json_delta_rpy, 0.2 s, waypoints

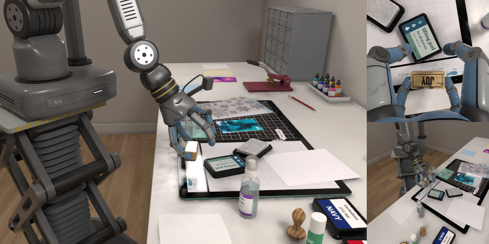R 461 136 81, 45 33 -83, -6 -92 -40, 69, tips 0 -38 123, 37 0 123, 0 45 124, -45 0 124. Camera 889 -380 408, -63 67 -38, 73 68 -1

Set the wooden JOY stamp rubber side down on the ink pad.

{"arm": {"position": {"x": 1.5, "y": 14.5, "z": 7.6}, "rotation": {"roll": -0.7, "pitch": 0.8, "yaw": -2.0}, "grip": 0.43, "thumb": {"thumb_x": 0.0, "thumb_y": -0.2, "thumb_z": 0.0}, "index": {"index_x": 0.3, "index_y": 0.0, "index_z": 0.1}, "middle": {"middle_x": 0.0, "middle_y": -28.0, "middle_z": -7.0}, "ring": {"ring_x": 29.0, "ring_y": 0.0, "ring_z": -7.0}}}
